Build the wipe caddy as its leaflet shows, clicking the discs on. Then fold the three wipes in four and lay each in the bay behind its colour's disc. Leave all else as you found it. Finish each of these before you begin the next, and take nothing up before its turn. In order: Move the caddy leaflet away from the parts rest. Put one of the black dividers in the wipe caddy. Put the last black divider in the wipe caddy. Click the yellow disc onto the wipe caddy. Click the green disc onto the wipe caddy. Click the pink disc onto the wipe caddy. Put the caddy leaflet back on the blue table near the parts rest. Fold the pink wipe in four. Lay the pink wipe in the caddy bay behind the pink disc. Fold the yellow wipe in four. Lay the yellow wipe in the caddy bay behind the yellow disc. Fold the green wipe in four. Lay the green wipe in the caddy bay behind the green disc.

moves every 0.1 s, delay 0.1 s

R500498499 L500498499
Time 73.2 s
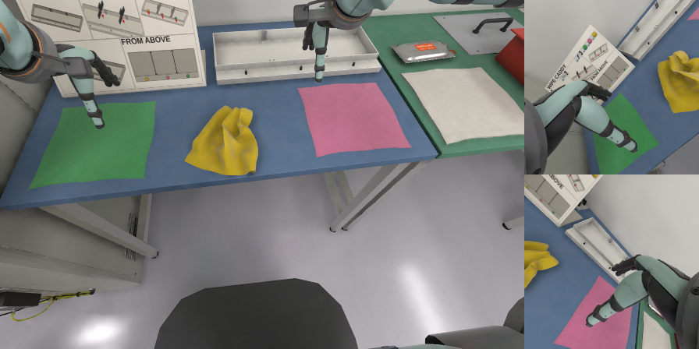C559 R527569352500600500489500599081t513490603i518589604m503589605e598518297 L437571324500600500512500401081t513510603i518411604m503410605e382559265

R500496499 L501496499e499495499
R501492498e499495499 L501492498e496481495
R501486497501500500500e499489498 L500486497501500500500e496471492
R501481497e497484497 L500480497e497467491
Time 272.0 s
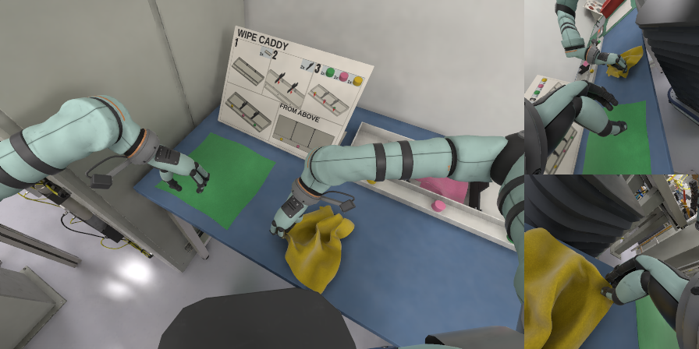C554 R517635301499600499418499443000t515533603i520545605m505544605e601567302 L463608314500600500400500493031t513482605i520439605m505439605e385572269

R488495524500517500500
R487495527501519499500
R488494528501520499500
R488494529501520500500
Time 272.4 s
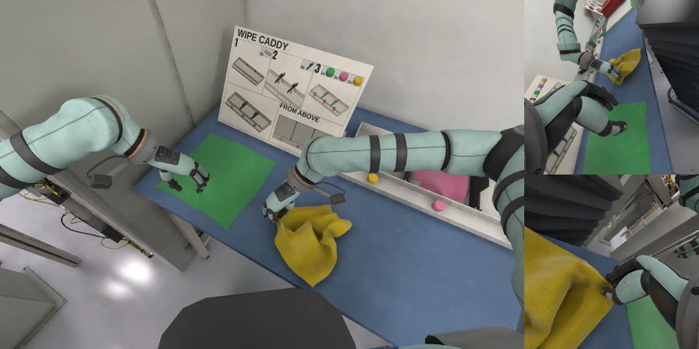C554 R511633313500600500406500467000t514533603i521545605m505544605e598566305 L463608314500600500400500493031t513482605i520439605m505439605e385572269

R491495530501519501500
R495495532501519500500
R499495533501519500500
R502496533501518500500
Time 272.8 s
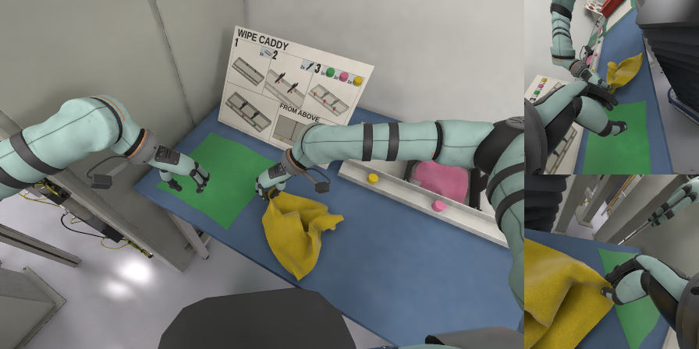C554 R508631327501600500400501496000t514533603i521545605m505544605e595564307 L463608314500600500400500493031t513482605i520439605m505439605e385572269

R506497533501518500500e497494503
R509497532501517500500
R512497530501516500500
R514497529501516500500
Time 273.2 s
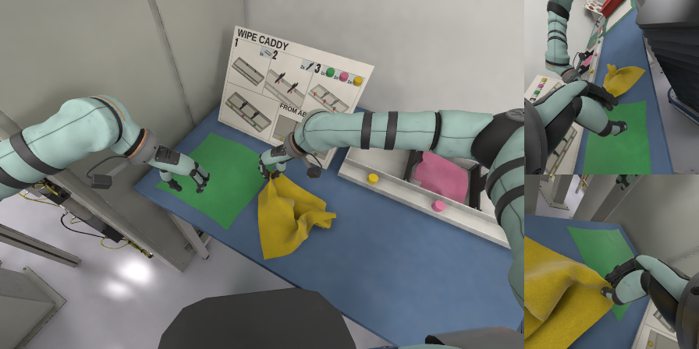C554 R511630343501600500403501525000t514533603i520545605m505544605e595562307 L463608314500600500400500493031t513482605i520439605m505439605e385572269

R516498527500515500500
R517498524500514500500
R516498518501512500500
R512498513501509500500
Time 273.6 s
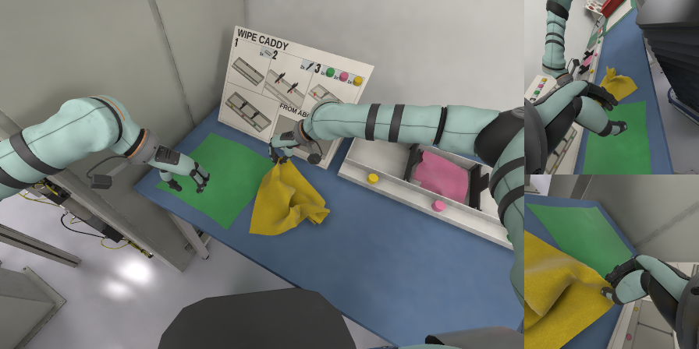C554 R517630353500600499410501544000t514533603i520545605m505544605e596561307 L463608314500600500400500493031t513482605i520439605m505439605e385572269

R506499506501505500500
R502499501
hold
hold
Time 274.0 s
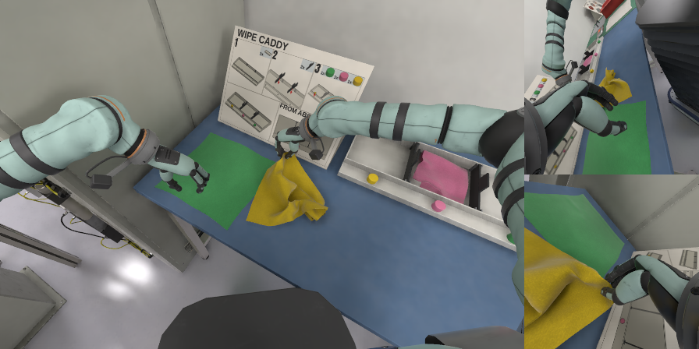C554 R520630356500600500413500549000t514533603i520545605m505544605e597561306 L463608314500600500400500493031t513482605i520439605m505439605e385572269

hold
hold
hold
R499498499
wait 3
L511505499500503500500t500505500i500495500m500495500
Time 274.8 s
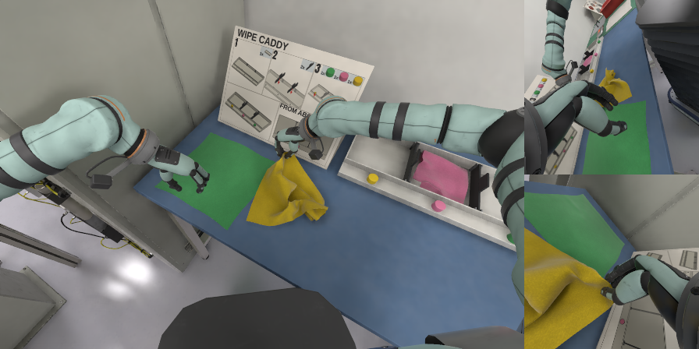C554 R519630356500600500413500549000t514533603i520545605m505544605e597561307 L464608314500600500400500494031t513482605i520439605m505439605e385572269

L523511499500506500500t500508500i500492500m500492500
L533517500500509500500t500507500
L540520500500511500500
L543522499501511500500
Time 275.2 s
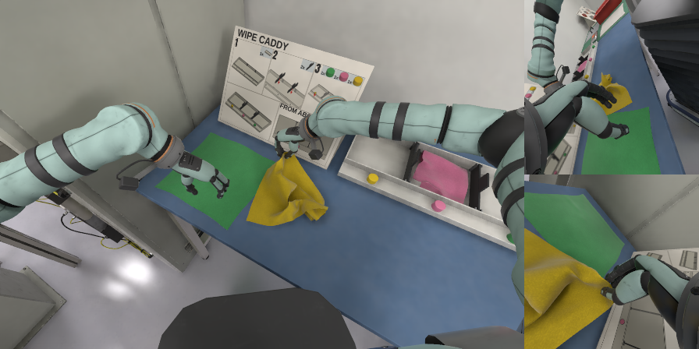C554 R519630356500600500413500549000t514533603i520545605m505544605e596561307 L479617314499600499400500509046t513489605i520432605m505431605e395579277

L543522499501511499500
R500498498 L542523499501511499500
L539524499501511499500
L531525499501509500500
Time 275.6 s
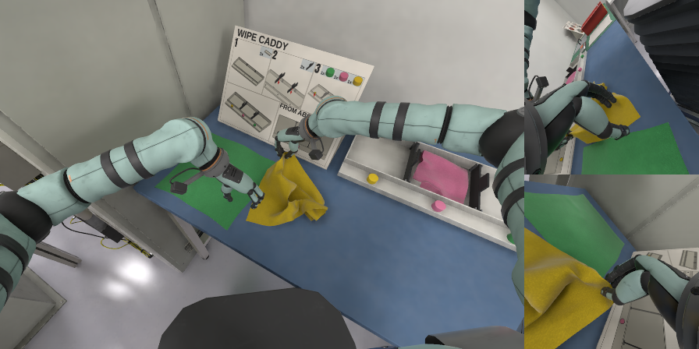C554 R519630356500600500413500549000t514533603i520545605m505544605e596561306 L497628314500600499403500525046t513490605i520431605m505431605e411587284

L522526499501506500500
L513525499501503499500
L506523499
L501519499
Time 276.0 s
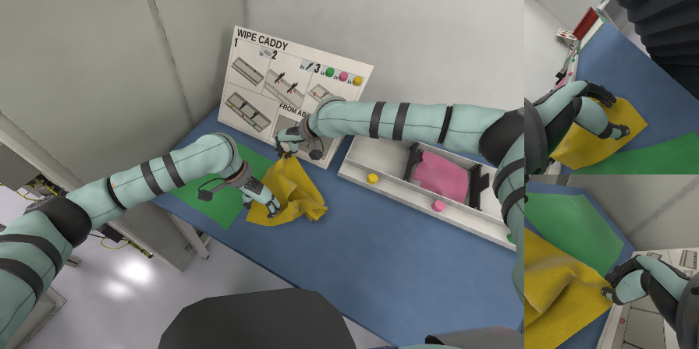C554 R519630356500600500413500549000t514533603i520545605m505544605e596561306 L502638315500600500404500529046t513490605i520431605m505431605e420593284

L499514499500501500500
L499507499
L500501499
hold
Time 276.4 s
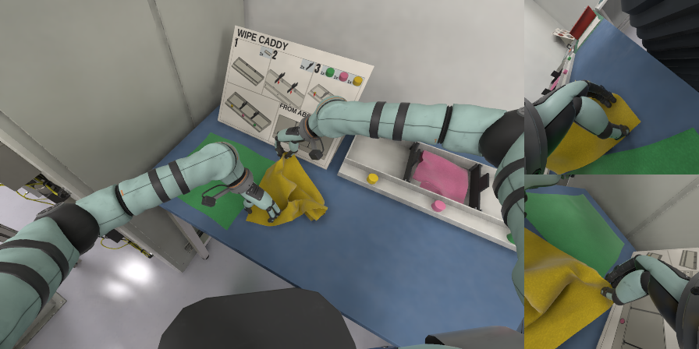C554 R519630356500600500413500549000t514533603i520545605m505544605e596561307 L502642315500600499405500530046t513490605i520431605m505431605e421595283

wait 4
L499498499
hold
hold
hold
L499500499
L499502499
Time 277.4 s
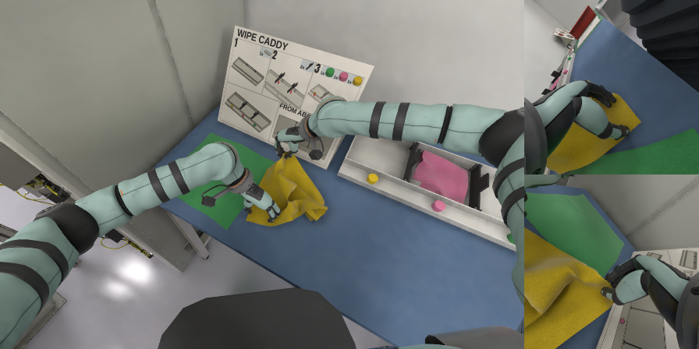C554 R519630356500600500413500549000t514533603i520545605m505544605e596561306 L502642315500600499405500530046t513490605i520431605m505431605e421595283

L500503499
L500505499
hold
L499504500
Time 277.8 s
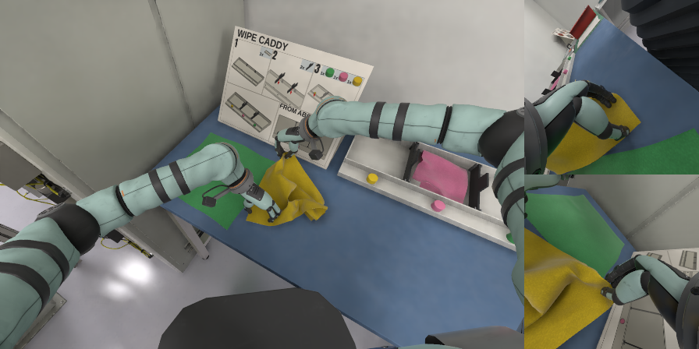C554 R519630357500600500413500549000t514533603i520545605m505544605e596561307 L502643315500600500405500530046t513491604i520432605m505432605e421595284

hold
Lt500499500
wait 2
Lt500493500i500506500m500505500
L499503499t500488500i500511500m500511500
Li500512500m500512500
Lt500499500i500512500m500512500
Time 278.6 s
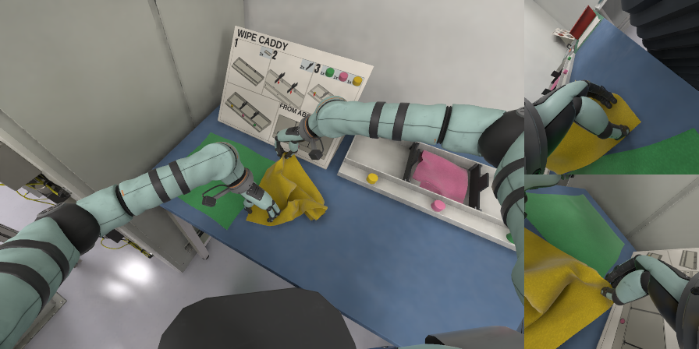C554 R519630356500600500413500549000t514533603i520545605m505544605e596561307 L502642315500600500405501530039t513489605i520436606m506438605e421595284

L499503499t500501500i499500500m500513500
Lt500493499i499506499m500502499
Lt501480496i499511497m499505497
Lt502469492i498517496m499508495
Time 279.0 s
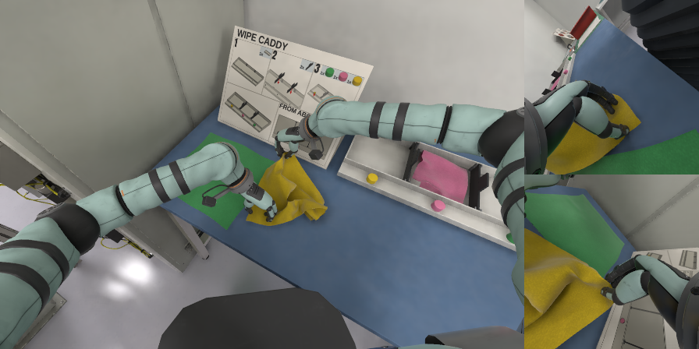C554 R519630356500600500413500549000t514533603i520545605m505544605e596561307 L502643315501600499405501530025t513482604i520440605m505448604e421595283

Lt503468490i498518495m499510495
Lt502478492i498516496m500509497
Lt501489496i499512497m500507498
L498501499m500508498
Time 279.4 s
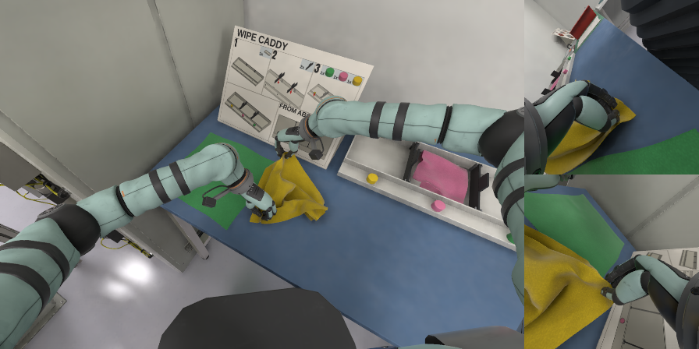C554 R519630356500600500413500549000t514533603i520545605m505544605e596561307 L502643315501600499405501530000t515462599i519451603m505454602e421595283

L498503499t501489496i499511497m499509497
Lt501488495i498512496m499510496
L497504499t501487494i498513496m499510496
L497504499t501486493i498514495m500509496
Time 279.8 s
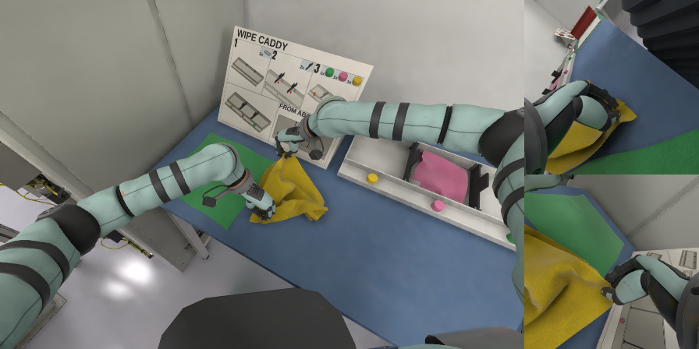C554 R519630356500600500413500549000t514533603i520545605m505544605e596561307 L502643315501600499405501530000t515462600i519451604m504457602e421595283

hold
L497504499t500487494i497514495
Lt499488495i497512496m498507497
L497504498501500501500t498490497i497511497
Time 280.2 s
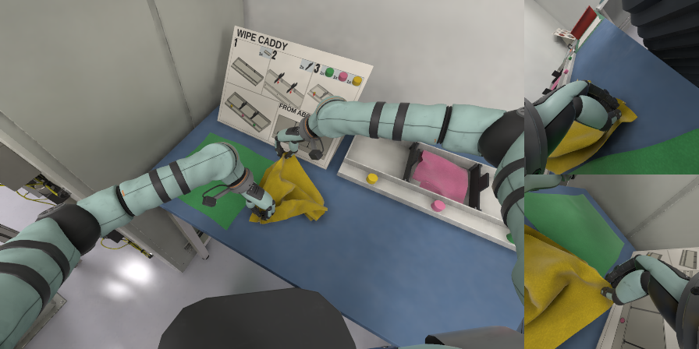C554 R519630356500600500413500549000t514533603i520545605m505544605e596561307 L502643315501600499405501530000t516463600i520452605m505458603e421595283

Lt498492498i498510497m499505498
Lt498495498i499509497
Lt498498500i499508498m501500501
Lt498500501i499507498m500499501
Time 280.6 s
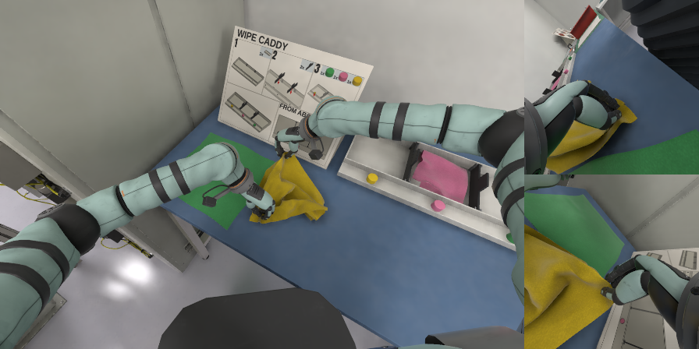C554 R519630356500600500413500549000t514533603i520545605m505544605e596561307 L502642315501600500404501530000t516464602i520453606m505461603e421595283

Lt497502501i499505499
Lt497503501m500498501
Lt497504501
Lt497504502i500504499
Lt497503501
